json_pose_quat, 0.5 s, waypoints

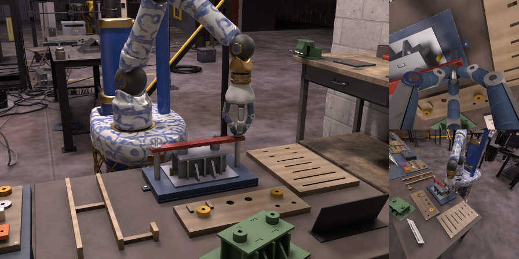R 394 257 971, 0 0 -100, 76 65 0, 13, tips 0 -14 146, 13 7 146, -13 6 147. Base. Camera 1465 -283 1388, -89 33 -33, 35 94 0
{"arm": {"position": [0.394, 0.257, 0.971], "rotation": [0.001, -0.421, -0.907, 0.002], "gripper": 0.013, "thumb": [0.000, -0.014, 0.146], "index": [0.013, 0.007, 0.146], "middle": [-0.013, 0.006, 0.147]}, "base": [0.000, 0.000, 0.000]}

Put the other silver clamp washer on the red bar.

{"arm": {"position": [0.393, 0.257, 0.968], "gripper": 0.000, "thumb": [0.000, -0.011, 0.144], "index": [0.007, 0.004, 0.142], "middle": [-0.007, 0.004, 0.143]}}
